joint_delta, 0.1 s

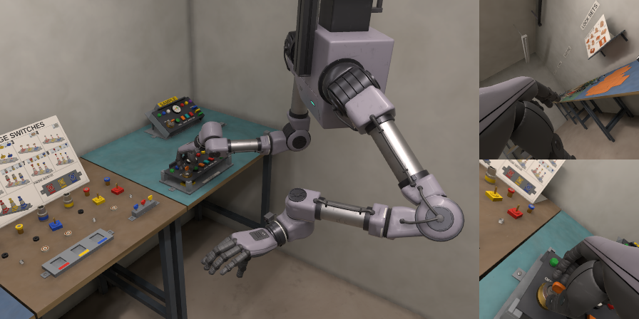R joints -7 3 97 -27 -61 51, 442 -363 84, 8 -4 -100, 74 -67 9, 24, tips 15 27 125, 22 67 125, 5 65 125, -11 41 64, -27 38 58. L joints -38 49 136 141 53 -96, 379 374 228, 60 22 -77, -72 -26 -64, 96, tips 15 12 123, 26 -105 124, 5 -106 125, -16 -106 122, -40 -102 103. Torso joints 605. Base. Camera 471 1160 981, -14 -86 -49, -99 15 1

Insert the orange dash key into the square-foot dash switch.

R500500500500500500499t500501500i500499500m500500500r500499502l500500501 B500500500
